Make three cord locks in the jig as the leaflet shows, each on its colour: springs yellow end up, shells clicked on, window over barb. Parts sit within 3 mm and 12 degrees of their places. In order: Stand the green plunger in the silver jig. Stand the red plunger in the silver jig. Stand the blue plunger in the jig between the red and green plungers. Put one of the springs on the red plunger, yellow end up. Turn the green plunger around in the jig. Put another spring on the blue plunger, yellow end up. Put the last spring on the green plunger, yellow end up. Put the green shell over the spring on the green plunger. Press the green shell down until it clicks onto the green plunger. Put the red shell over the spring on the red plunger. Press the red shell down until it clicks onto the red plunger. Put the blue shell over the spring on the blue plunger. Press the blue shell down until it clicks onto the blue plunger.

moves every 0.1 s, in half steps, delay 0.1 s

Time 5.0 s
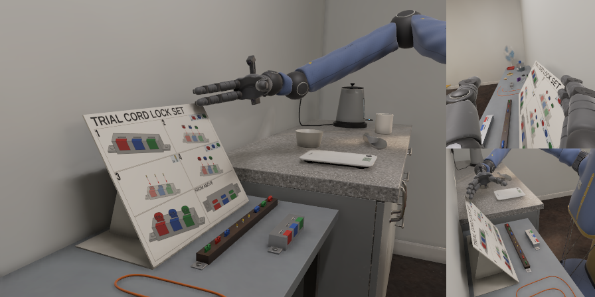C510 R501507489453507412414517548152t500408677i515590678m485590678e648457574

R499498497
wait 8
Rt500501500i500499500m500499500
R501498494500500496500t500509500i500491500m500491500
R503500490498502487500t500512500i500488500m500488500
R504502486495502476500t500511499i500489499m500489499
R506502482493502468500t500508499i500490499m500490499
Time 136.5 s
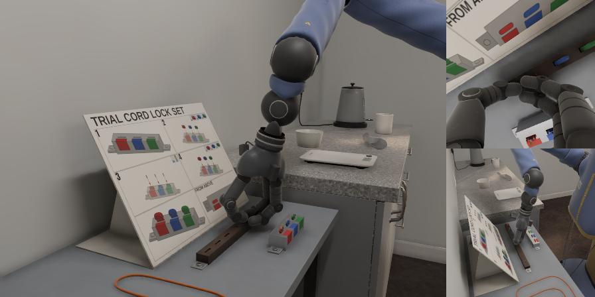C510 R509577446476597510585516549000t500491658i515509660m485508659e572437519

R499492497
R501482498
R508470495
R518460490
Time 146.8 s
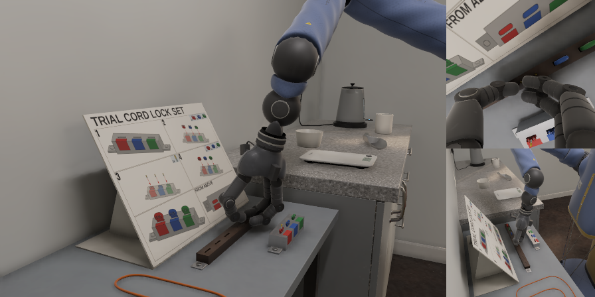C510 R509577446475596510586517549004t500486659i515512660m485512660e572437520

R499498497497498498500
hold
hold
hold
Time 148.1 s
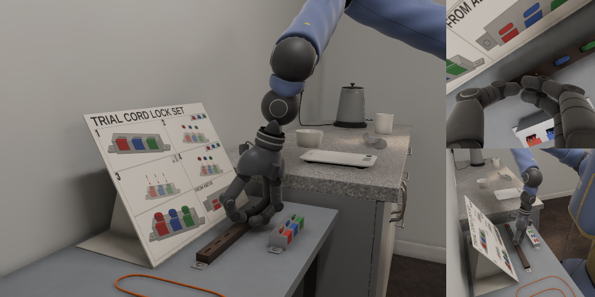C510 R509577446476597508585517549000t500489659i515510660m485510660e573438521

Rt500501499i500499499m500499499
Rt500501499i500499499m500499499
hold
hold
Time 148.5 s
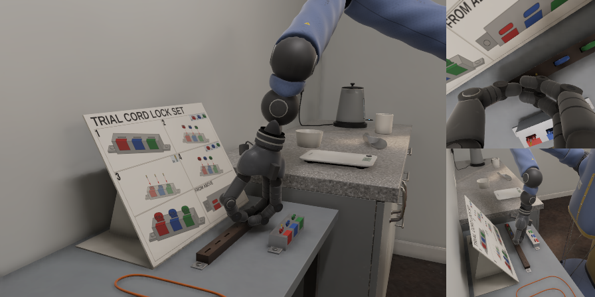C510 R509577446476597508585517549000t500491658i515508660m485508659e573438521

hold
Rt500498500i500502500m500502500
Rt500495501i500505501m500505501
Rt500495501i500505501m500505501
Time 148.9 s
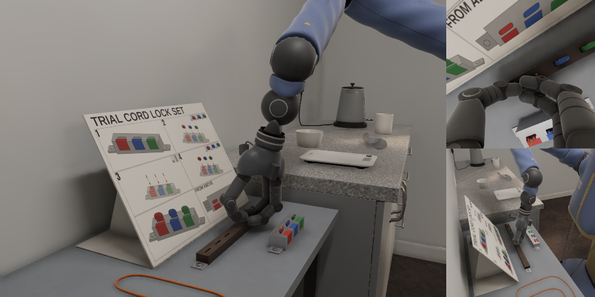C510 R509577446476597508585517549000t500491658i515508659m485507659e573438521

Rt500496501
Ri500502500m500502500
hold
hold
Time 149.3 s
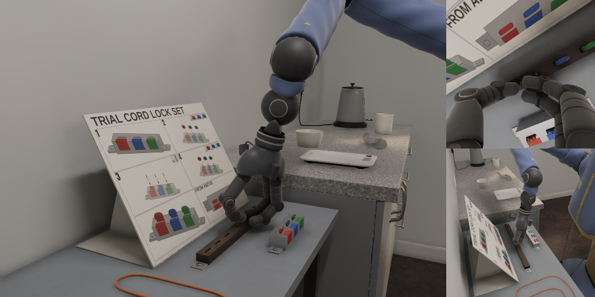C510 R509577446476597508585517549004t500486659i515512660m485512660e573438521

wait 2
Rt500505500i500495500m500495500
hold
Rt500505500i500495500m500495500
Rt500501499i500499499m500499499
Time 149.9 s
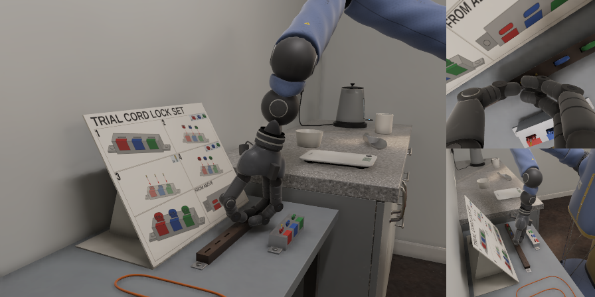C510 R509577446476597508585517549000t500490659i515509660m485509660e573438521

Rt500501499i500499499m500499499
Rt500501499i500499499
Rm500499500
hold
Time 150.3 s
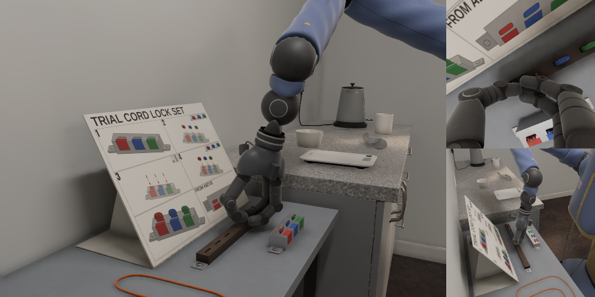C510 R509577446476597508585517549000t500491658i515508659m485508659e573438521

hold
hold
Rt500498500i500502500m500502500
Rt500495501i500505501m500505501
Rt500494501i500505501m500505501
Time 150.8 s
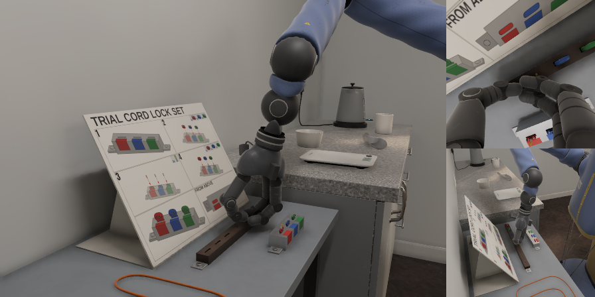C510 R509577446476597508585517549000t500491658i515508659m485507659e573438521

hold
Rt500498500i500502500m500502500
R499498497501500498500
R499498497503502499500
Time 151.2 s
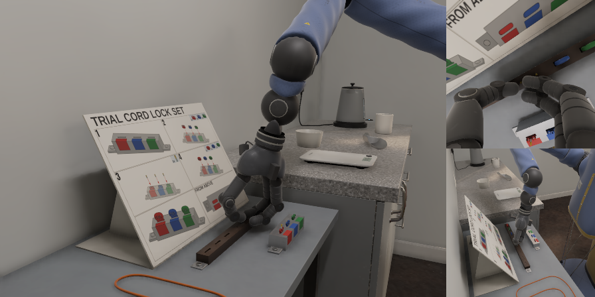C510 R509577446476597508585517549004t500485659i515512660m485512660e573438521

R500498496503502499500
R502500497
hold
hold
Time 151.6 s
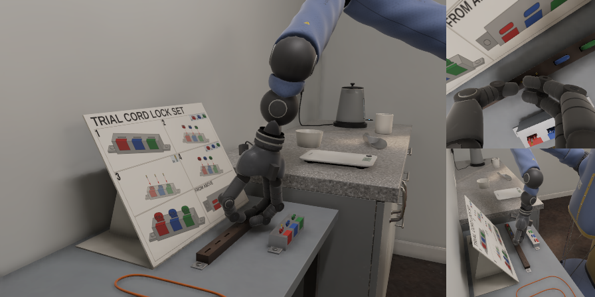C510 R509577446476597510586516549005t500485659i515513660m485513660e572437520

hold
hold
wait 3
R501496498501498503500
hold
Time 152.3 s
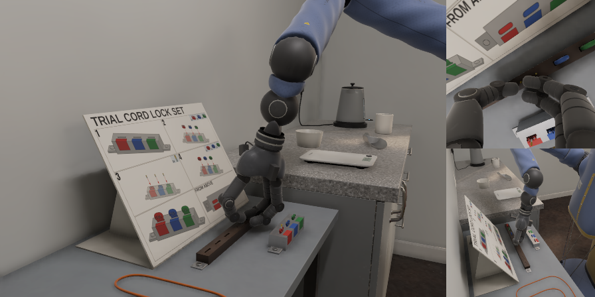C510 R509577446476597510586516549005t500485659i515513660m485513660e572437520

R501498498
R499500497
hold
hold
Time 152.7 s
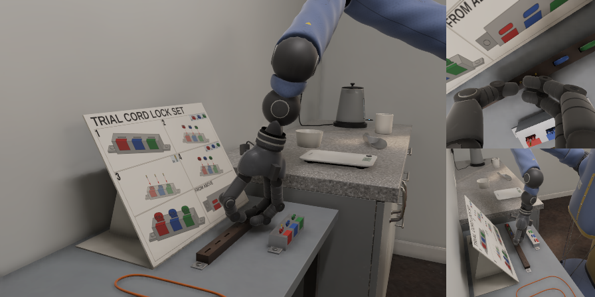C510 R509577446475596509585517549005t500485659i515513660m485513660e572437520

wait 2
Rt500505500i500495500m500495500
hold
Rt500505500i500495500m500495500
Rt500501499i500499499m500499499
Rt500501499i500499499m500499499
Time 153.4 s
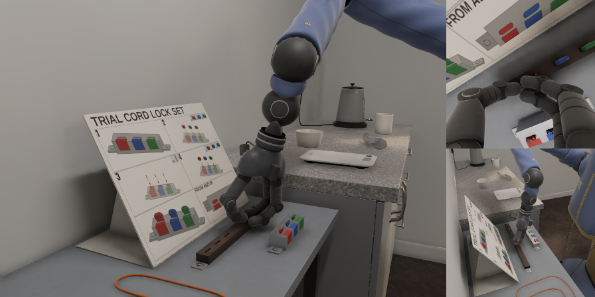C510 R509577446475596509585517549000t500490659i515509660m485508660e572437520

Rm500499499
hold
hold
R499492497
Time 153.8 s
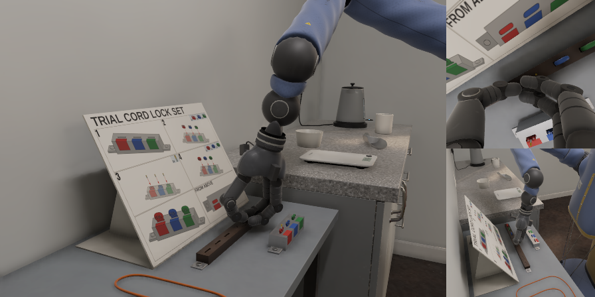C510 R509577446475596509585517549000t500490658i515509660m485507659e572437520

R501482498
R508468495e517480503
R518460490e521472503
R540464479e520468498
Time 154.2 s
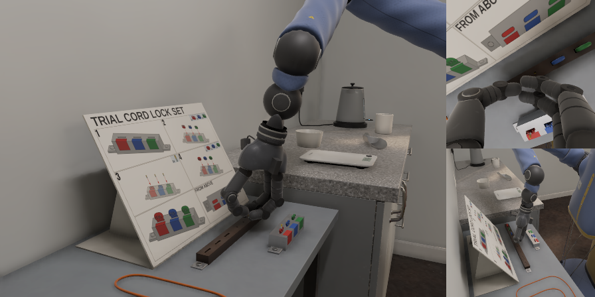C510 R510572446475596509585517549000t500490658i515509660m485507659e574435520

R560474473e517474499
R572486468e509482496
R572496468499500497500e504488493
R563504472e498492492
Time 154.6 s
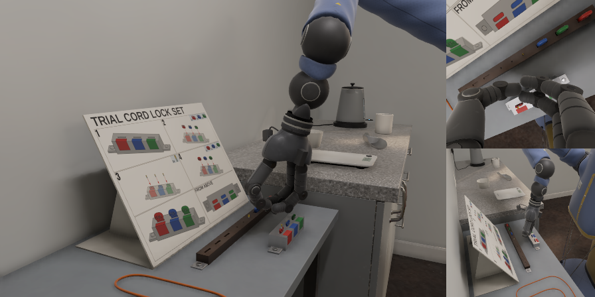C510 R523568441475596509585518549000t500490658i515509660m485507659e578429519

R550508478
R530510485
R512512491
hold
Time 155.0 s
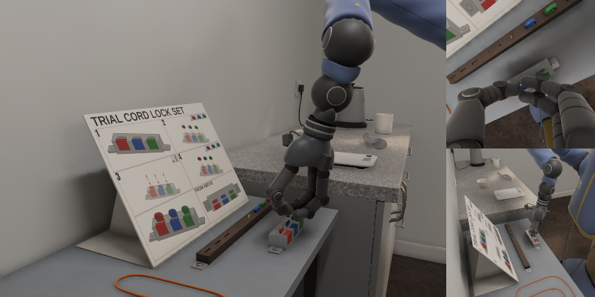C510 R532570437475596509585517549000t500490658i515509660m485507659e577427516

R502502497
hold
hold
hold
hold
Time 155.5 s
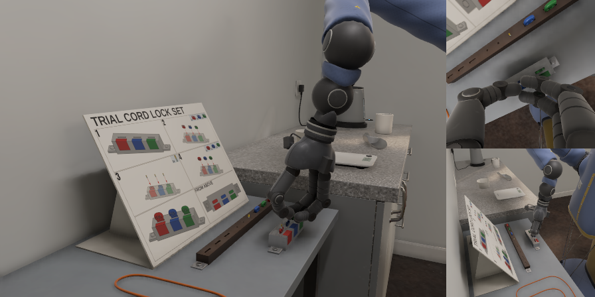C510 R532571437476597509585517549000t500490658i515509660m485507659e576428516

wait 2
R499500497
R499502497
R499504497
hold
R501502498
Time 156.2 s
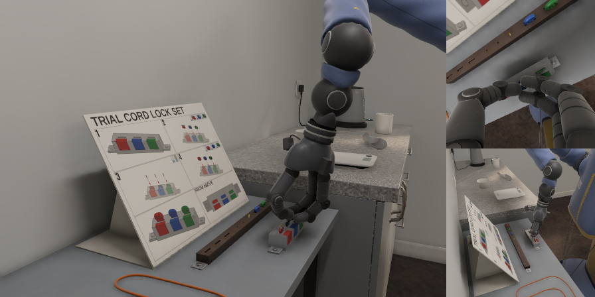C510 R532572437476597509585517549000t500490658i515509660m485507659e575429516

hold
hold
R499498497
Rt500499500i500501500m500501500
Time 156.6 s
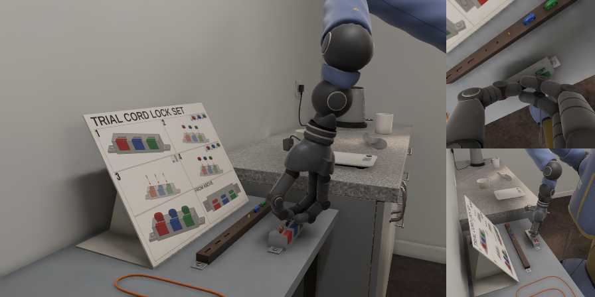C510 R532572437476597509585517549000t500490658i515509660m485507659e575429516

Rt500497500i500502500m500503500
Rt500496500i500504500m500504500
Rt500495500i500505500m500506500
hold
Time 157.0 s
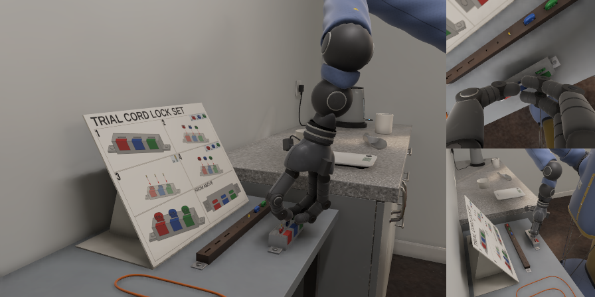C510 R532572437476597509585517549001t500487658i515511660m485510659e575429516

Rm500503501
Rm500502501
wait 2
R501492498
R502486497498504499500
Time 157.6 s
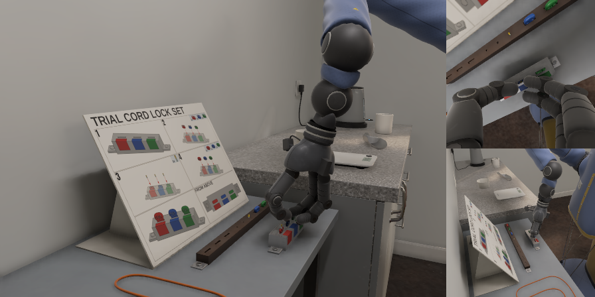C510 R532572437476597509585517549007t500484658i515514660m485514660e575429516

R503486495496520491500
R505490496494536483500
R503492495492546479500e497510505
R502494497490548478500e498516511
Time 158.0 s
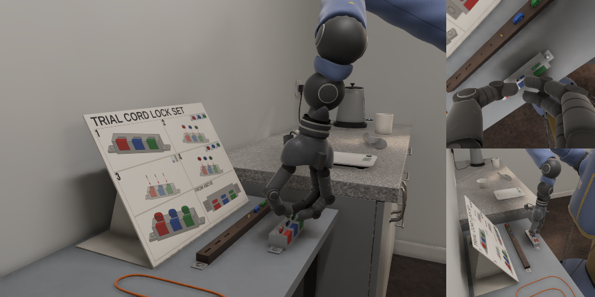C510 R533569436486599509594511532007t500484658i515514660m485514660e576429516

R504496498491550476500
R505496499489552475500
R506496497489552475500
R506498497491550476500
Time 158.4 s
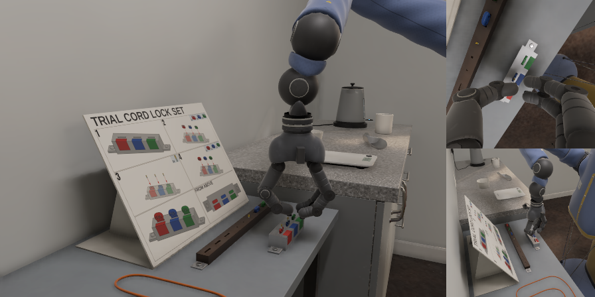C510 R535569436505600503600495494007t500484658i515514660m485514660e575433520

R504498498491550476500
R504500498490546478500e505544538
R504502498493534484500
R504504498496520491500
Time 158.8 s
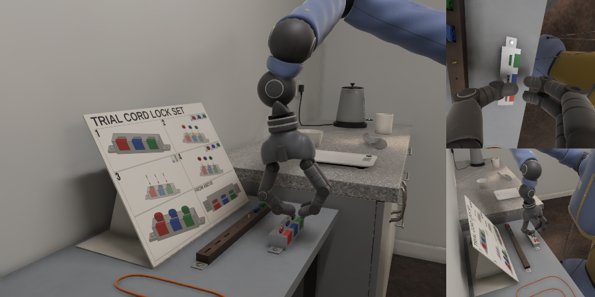C510 R536569436521597491589477461007t500484658i515514660m485514660e576442527

R502506497499508495500
R502508497
R499506497500500500500
Rt500499501
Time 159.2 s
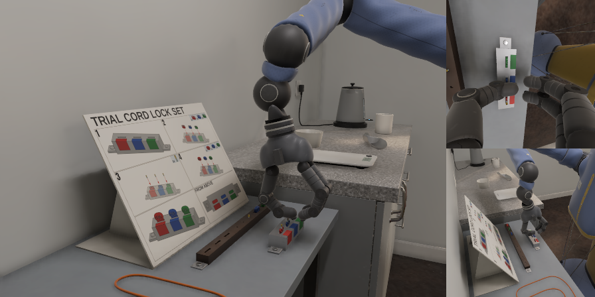C510 R537570436524596488586474456007t500484658i515514660m485514660e575446530

R501500498
hold
hold
R499490497
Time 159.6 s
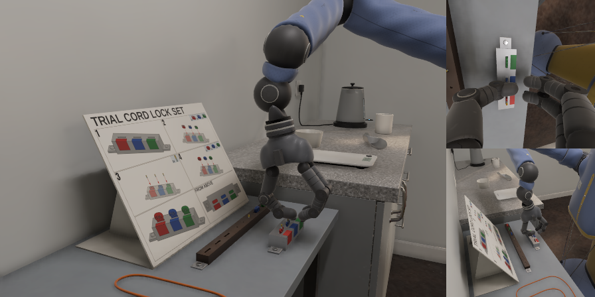C510 R537570436523597488586474456008t500484658i515514660m485514660e575446530

R498482499502498501500
R486486508505484508500
R472492516505468515500t500501500
R463496523508456521500t500502499i500499500m500498499
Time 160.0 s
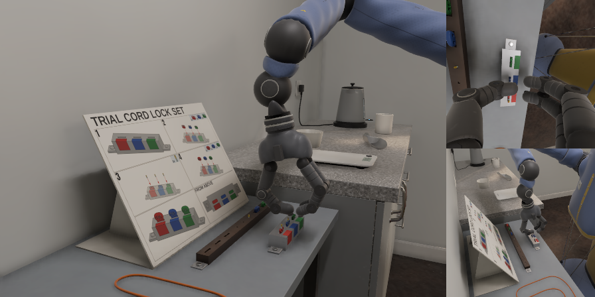C510 R535568437520598492590478463008t500484659i515514660m485514660e576443528

R459498529511448525500t500501500i500500501m500499500e503452467
R457498530513444526500t500502499i500499499m500498499
R454498531513444529500t500504498i500497499m500497499
R458500531513444529500t500501500i500499500m500500501
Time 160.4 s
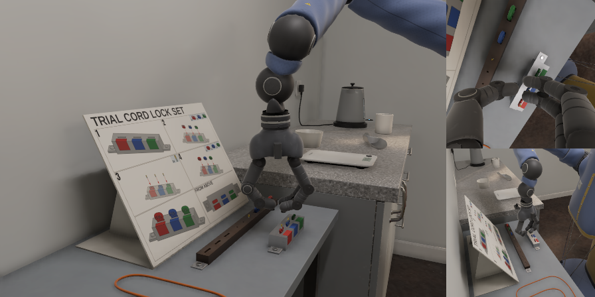C510 R525568444504600504600496500005t500486658i515514660m485513660e576434522

R463500527512444528500t500499501m500500501
R468504523512446528500e520488509
R474510520511450525500e519496516
R476524516507468516500
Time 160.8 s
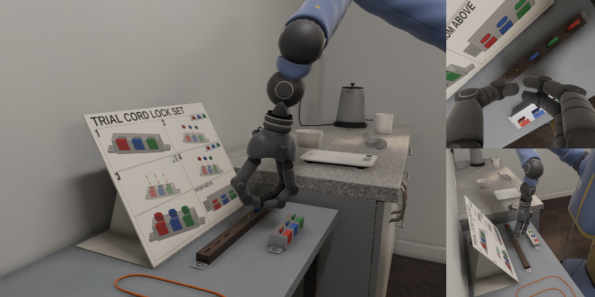C510 R517569451481598509591514540004t500486658i515513660m485513660e580429522

R477536515
R485536510
R495522501
R502508497
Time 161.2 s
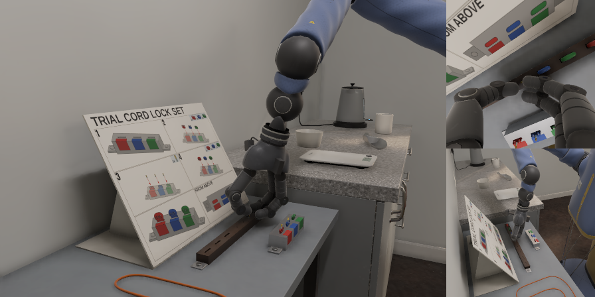C510 R513576454476597509586517549005t500486659i515513660m485513660e579434524

R502500497
hold
hold
hold
hold
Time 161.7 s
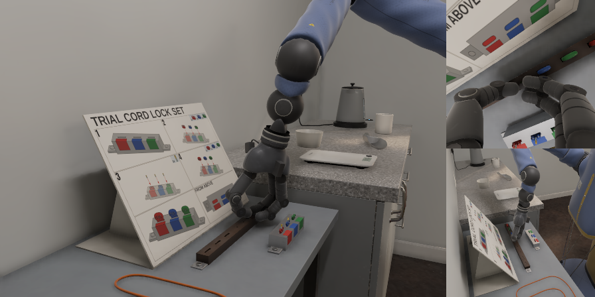C510 R513577454476597509586517549005t500486659i515513660m485513660e578435525

hold
Rt500505500i500495500m500495500
hold
Rt500505500i500495500m500495500
Rt500500499i500499499m500499499
Rt500501499i500499499m500498499
Rt500501499
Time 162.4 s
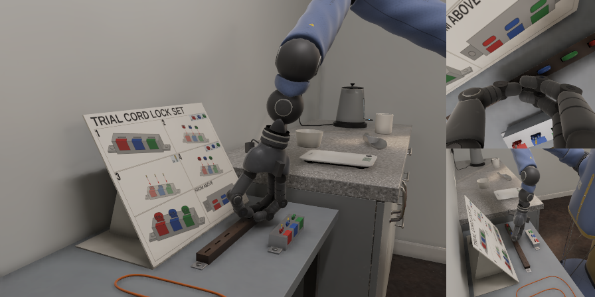C510 R513577454476597509586517549000t500490658i515508660m485508660e578435525

Ri500499500
hold
hold
hold
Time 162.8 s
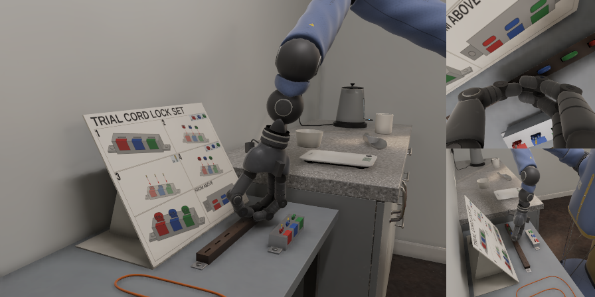C510 R513577454476597509586517549000t500491658i515507659m485507659e578435525

Rt500498500i500502500m500503500
Rt500495501i500505501m500505501
Rt500495501i500506501m500506501
hold
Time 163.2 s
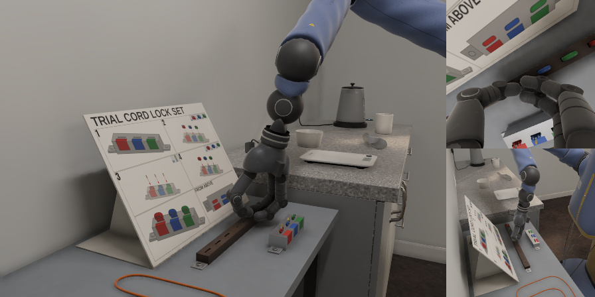C510 R513577454476597509586517549000t500488658i515510660m485510660e578435525

Ri500502500
hold
R499498497
hold
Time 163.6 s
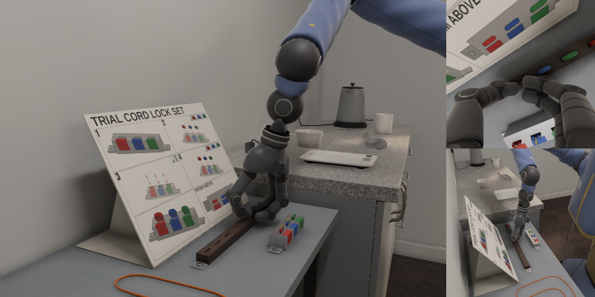C510 R513577454476597509586517549004t500486659i515513660m485513660e578435525

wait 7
Rt500505500i500495500m500494500
hold
Rt500505500i500495500
Rt500501499i500499499m500499499
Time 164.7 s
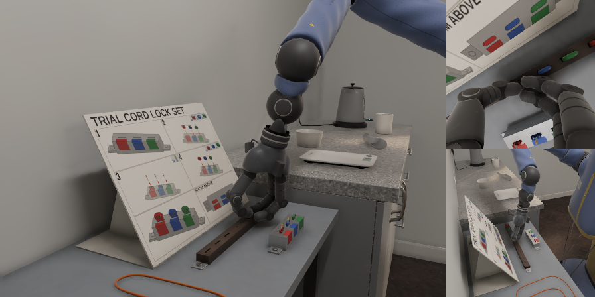C510 R513577454476597509586517549000t500490659i515509660m485508661e578435525

Rt500501499i500499499m500499499
Rt500501499i500499499m500499499
hold
hold
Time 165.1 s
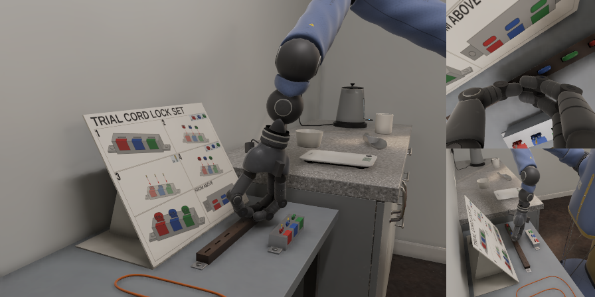C510 R513577454476597509586517549000t500491658i515508659m485507660e578435525

Rt500498500i500502500m500502500
Rt500495501i500505501m500505500
Rt500494501i500505501m500506500
hold
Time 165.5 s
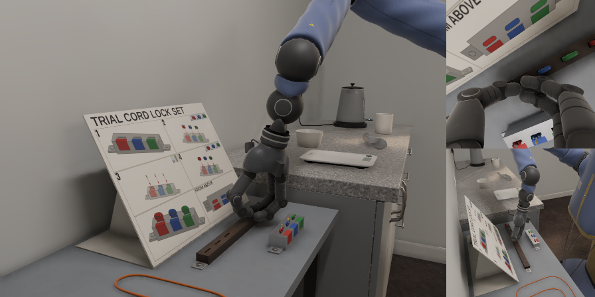C510 R513577454476597509586517549000t500489658i515510660m485510660e578435525

Ri500502500
hold
hold
hold
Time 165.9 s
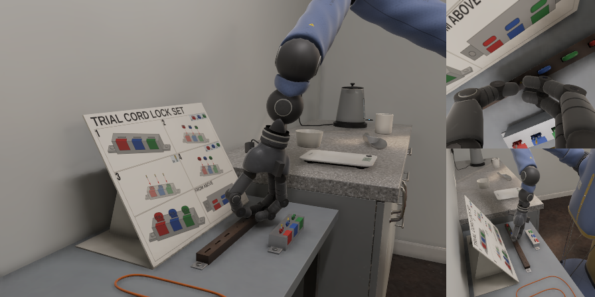C510 R513577454476597509586517549005t500485659i515513660m485513660e578435525

hold
Rt500505500i500495500m500495500
hold
Rt500505500i500495500
Rt500500499i500499500m500499500
Rt500501499i500499499m500499499
Rt500501499i500499499
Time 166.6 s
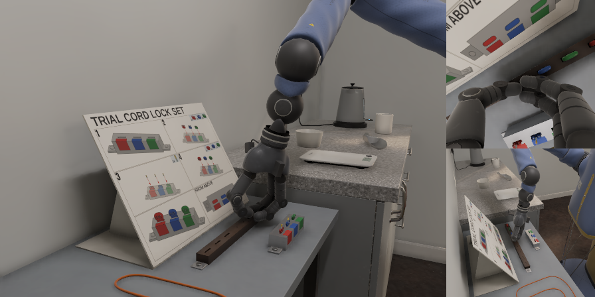C510 R513577454476597509586517549000t500490658i515508660m485508660e578435525

Rm500499500
hold
hold
hold
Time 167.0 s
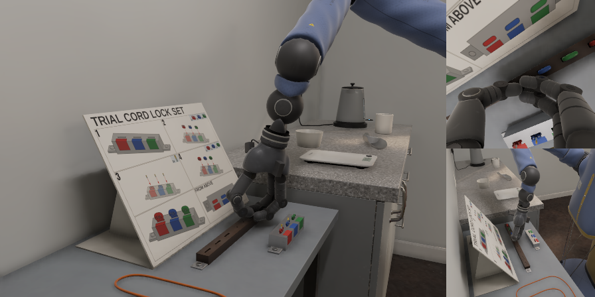C510 R513577454476597509586517549000t500491658i515507659m485508659e578435525

Rt500498500i500502500m500502500
Rt500495501i500505501m500505501
Rt500495501
Ri500504501
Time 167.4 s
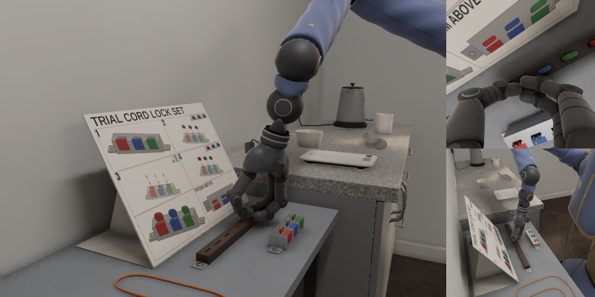C510 R513577454476597509586517549000t500489658i515509659m485509660e578435525

Ri500502500m500502500
Rt500499500
hold
R501498498503500499500
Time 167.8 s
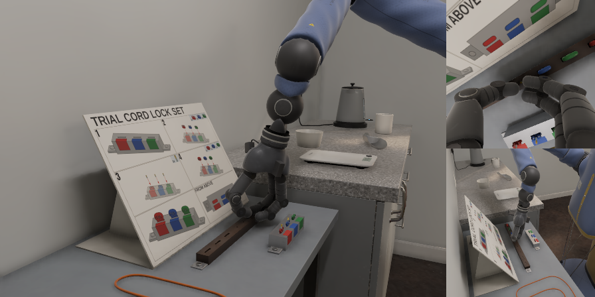C510 R513577454476597509586517549004t500486658i515513660m485513660e578435525

hold
hold
R499500497
hold
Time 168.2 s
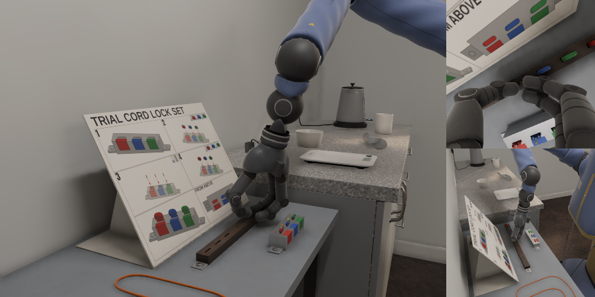C510 R513577454476597510586516549005t500486658i515513660m485513660e578434524

hold
hold
hold
R501496498497500501500
hold
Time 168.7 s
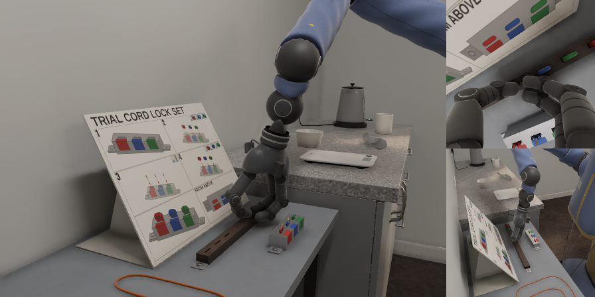C510 R513577454476597510586516549005t500486658i515513660m485513660e578434524

R501498498497502501500
hold
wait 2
R499498497
hold
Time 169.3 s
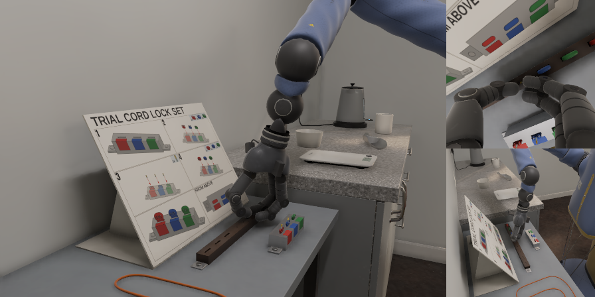C510 R513577454476597508586518548005t500486658i515513660m485513660e579435525

hold
Rt500504500i500496500m500495500
Rt500505500i500495500
Ri500495500m500495500
Rt500500499i500499500m500499500
Rt500501499i500499499m500498499
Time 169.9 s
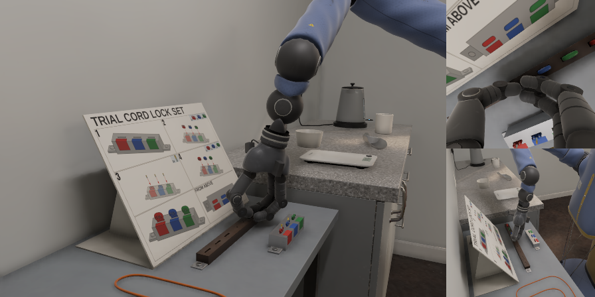C510 R513577454476597508586518548000t500490658i515508660m485508660e579435525

Ri500499499
hold
hold
hold
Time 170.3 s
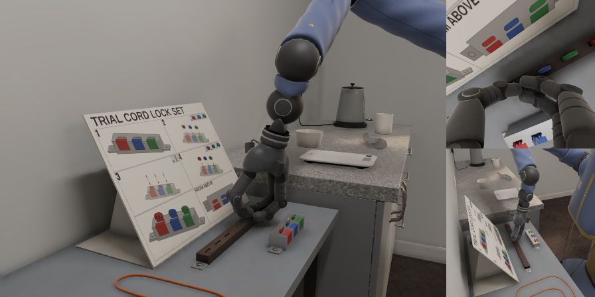C510 R513577454476597508586518548000t500491657i515508659m485507660e579435525

Rt500498500i500502500m500502500
Rt500496501i500505501m500505500
Rt500495501i500505501m500506501
hold
